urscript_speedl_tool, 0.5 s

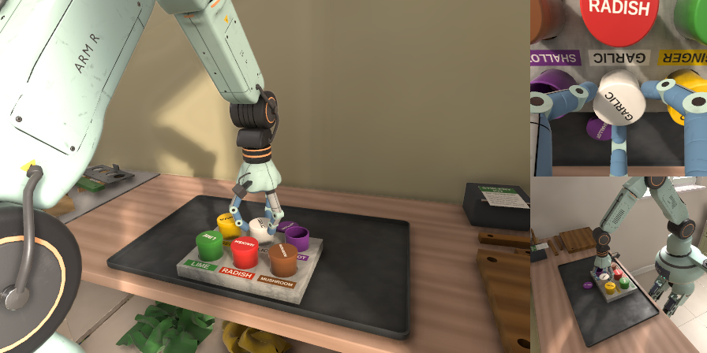R -26 354 653, 0 100 0, -61 0 79, 52, tips 0 -33 146, 30 17 146, -29 17 146. Base. Camera 1267, -2 35 94, 100 5 0

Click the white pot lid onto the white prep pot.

speedl(in_tool([-0.043, 0.009, -0.055, 0.00, 0.00, 0.00]), a=5)
rq_move(129)
set_thumb([0.000, -0.021, 0.003])
set_index([0.017, 0.009, 0.003])
set_middle([-0.018, 0.010, 0.003])
set_base([0.000, 0.000, 0.000])
